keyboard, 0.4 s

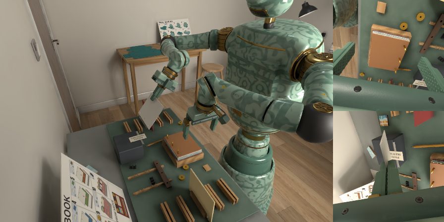R -69 464 827, -57 78 -26, 71 62 33, 1. L 114 493 617, -7 98 16, -91 0 -40, 110. Base. Camera 699, -1 54 84, 100 2 0

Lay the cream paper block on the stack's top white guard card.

R> d72 f46 s38 k8 j18 x1
